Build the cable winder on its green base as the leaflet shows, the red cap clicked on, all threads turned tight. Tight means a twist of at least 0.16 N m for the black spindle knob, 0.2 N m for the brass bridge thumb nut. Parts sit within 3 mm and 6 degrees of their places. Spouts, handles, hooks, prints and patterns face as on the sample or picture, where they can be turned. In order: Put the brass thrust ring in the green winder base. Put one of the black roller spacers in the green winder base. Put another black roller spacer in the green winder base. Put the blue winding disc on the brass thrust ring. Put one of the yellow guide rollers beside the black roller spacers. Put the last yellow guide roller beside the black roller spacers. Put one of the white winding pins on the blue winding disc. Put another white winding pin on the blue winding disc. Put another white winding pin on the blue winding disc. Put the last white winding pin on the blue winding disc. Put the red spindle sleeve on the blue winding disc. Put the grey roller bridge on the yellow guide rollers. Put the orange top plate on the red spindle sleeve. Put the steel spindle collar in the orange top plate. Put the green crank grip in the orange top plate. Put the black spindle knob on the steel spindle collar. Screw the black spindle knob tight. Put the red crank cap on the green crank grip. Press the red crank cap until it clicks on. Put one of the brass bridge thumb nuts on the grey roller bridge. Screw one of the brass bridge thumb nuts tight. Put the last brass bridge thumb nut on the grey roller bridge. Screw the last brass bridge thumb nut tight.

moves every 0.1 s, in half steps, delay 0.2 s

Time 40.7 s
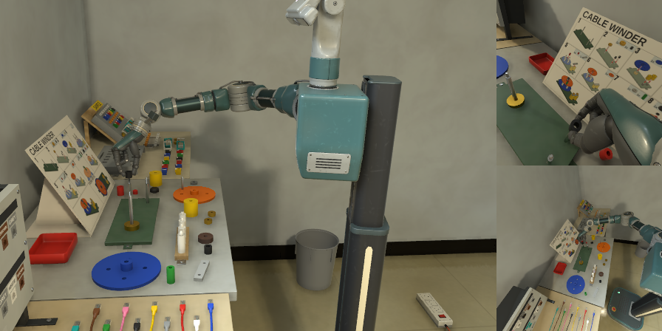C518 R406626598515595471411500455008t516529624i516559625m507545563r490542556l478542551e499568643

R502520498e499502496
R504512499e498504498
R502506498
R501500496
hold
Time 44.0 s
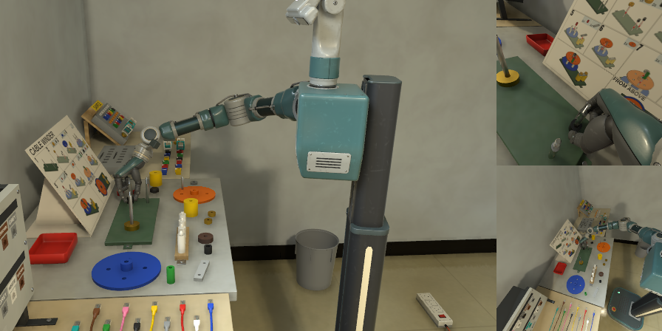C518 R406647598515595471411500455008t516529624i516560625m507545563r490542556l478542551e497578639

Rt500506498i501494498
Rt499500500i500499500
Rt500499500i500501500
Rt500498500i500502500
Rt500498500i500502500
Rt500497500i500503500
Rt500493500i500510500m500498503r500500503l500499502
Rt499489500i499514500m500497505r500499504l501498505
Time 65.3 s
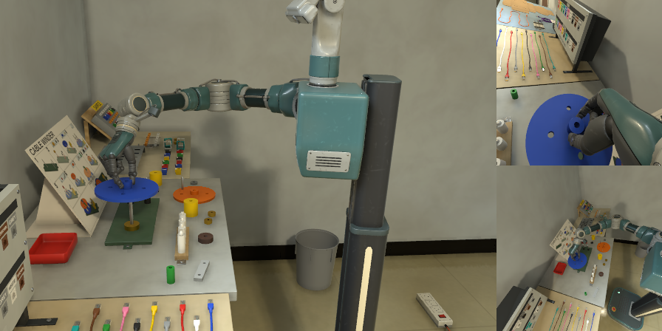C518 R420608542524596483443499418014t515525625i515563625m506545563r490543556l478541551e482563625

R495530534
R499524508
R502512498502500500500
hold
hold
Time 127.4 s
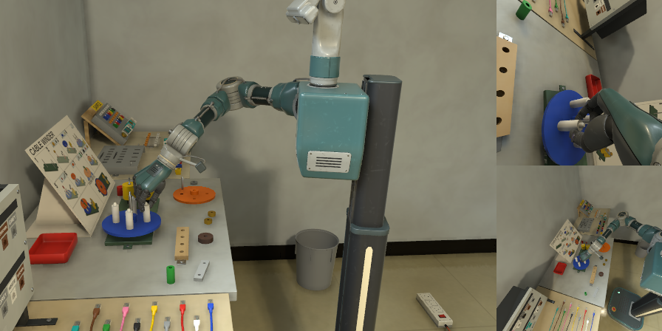C518 R430634553472594519444500417007t515531624i516561625m506545563r490543556l478542551e491563635

Rt501510497i501491497
Rt500503499i500497499
Rt500499500i500501500
Rt500499500i500501500
Rt500498500i500502500
Rt500498500i500502500
Rt501494500i500506500m500500502r500499501l500499501
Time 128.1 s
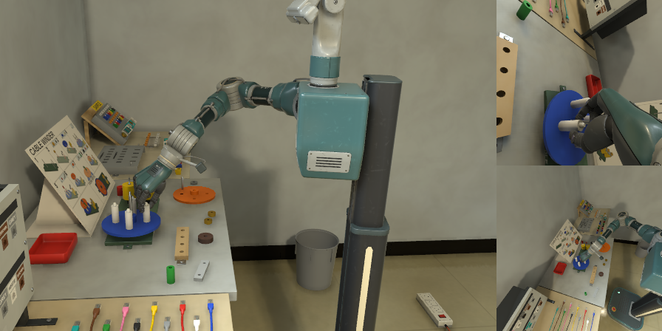C518 R430635553472594519444500417010t514529624i515563625m506545563r490543556l478542551e491564635

Rt501490500i500511500m500501504r500497503l501498503
Rt501489500i500513500m500499505r500498506l501498505
Rt500492500m500498508
Rm500498507r500500503
Rr500500502l500500502
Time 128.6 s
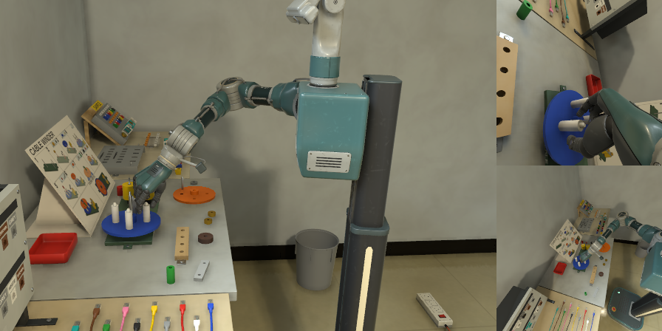C518 R430635553472594519444500417028t515518624i515576625m506544569r490540561l479539555e491564635

Rm500500502r500500502
Rm500500501r500500502l500500502
R500498498r500500502
R500486498r500500502l500500502e498484500
R500470498498504498500r500500502
R503442496495512495500
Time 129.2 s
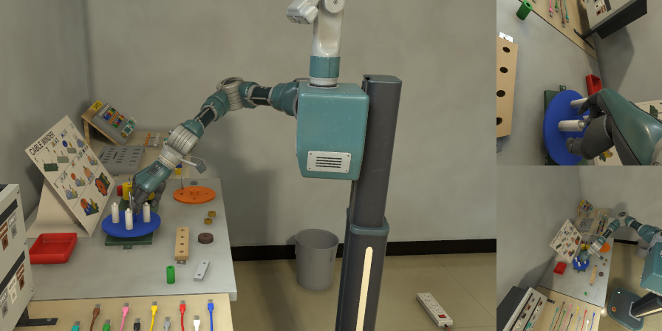C518 R430634553472594519444500417030t515516624i515578625m506543574r490540565l478539558e490563635

R500420498493522491500
R495408503490528488500
R492414511488532486500
R483436532488534486500e513468510
R472464550488534488500e520480517
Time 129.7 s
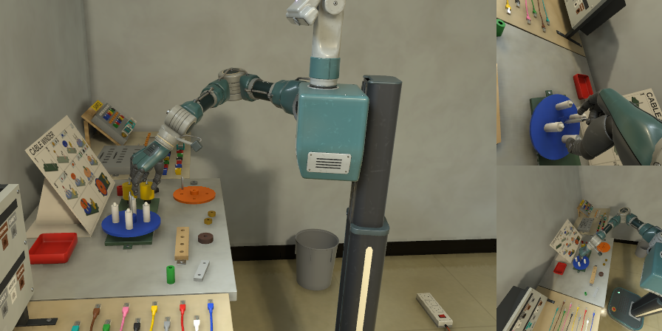C518 R430616554483597517430500429030t515516624i515578625m506543574r490540566l478539559e491554636

R461496571485534490500
R455518584483534489500
R449528593483534491500
R449532595485534492500
R449534595485534494500e520520517
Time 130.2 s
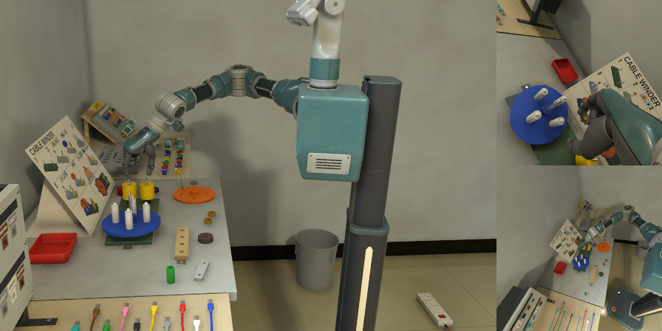C518 R420615572496600507412500453030t515516624i515578625m506543574r490540566l478539559e497554642

R451532596483536495500e514516512
R450530598483536495500
R452534598483534495500
R451532596482534497500
R451532596484534500500
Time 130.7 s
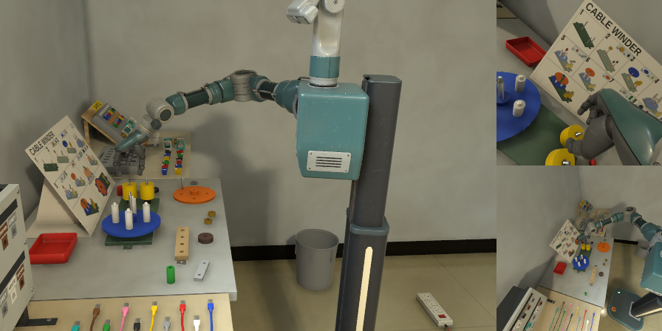C518 R407623596502600492402501481030t515516624i515578625m506543574r490540566l478539559e501559645

R453532596484534502500
R453534592484534502500
R464544575484534502500e484528485
R473550555485532504500
R487548530489524504500
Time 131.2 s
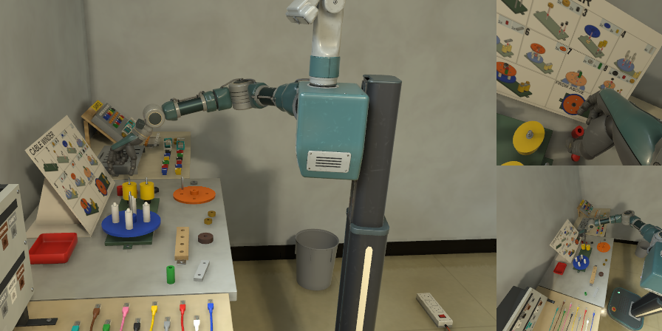C518 R395632618498597477401501510030t515516624i515578625m506543574r490540566l478539559e500566643

R496536512493514503500
R502516500496506501500
R502504498
R502498498
hold
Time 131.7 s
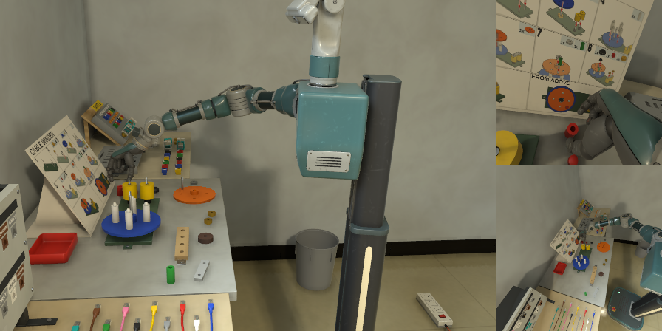C518 R393640622494595471402500522030t515516624i515578625m506543574r490540566l478539559e499570642

hold
R503506496t500505500i500495500
R501514496
R501526496t500505500
R499532494t500504500i500496500
R501530494t500504500i500496500
